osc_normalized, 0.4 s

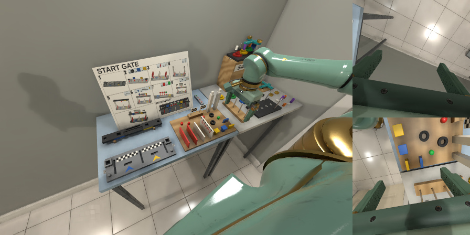R 332 -499 128, 0 0 -100, 98 -18 0, 110. L 475 338 249, 0 0 -100, 0 100 0, 110. Base. Camera 157 -46 529, 54 -39 -74, -58 -81 0

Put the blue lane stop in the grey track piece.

[0.000, 0.000, 0.000, 0.000, 0.000, 0.000, -1.00, 0.000, 0.000, 0.000, 0.000, 0.000, 0.000, -1.00, 0.189, 0.020, -0.048]
